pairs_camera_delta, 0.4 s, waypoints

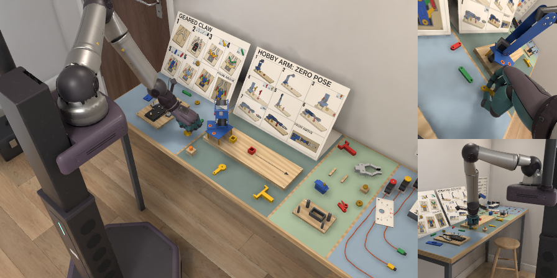R -77 -38 1751, 3 70 71, 96 18 -22, 1, tips 17 34 106, 19 57 108, 7 43 64, -10 41 57, -21 40 52. Base. Camera 1248, -3 -70 -72

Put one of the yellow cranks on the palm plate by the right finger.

position x=+0 y=-2 z=-3 rotation rx=-0.1 ry=+0.0 rz=+0.0 grip=-1 thumb thumb_x=+1 thumb_y=+4 thumb_z=-2 index index_x=+1 index_y=-4 index_z=-2 middle middle_x=+0 middle_y=+1 middle_z=-2 ring ring_x=+0 ring_y=+1 ring_z=-1 little little_x=+0 little_y=+1 little_z=-1 | base forward=+0 left=+0 turn_left=+0.0
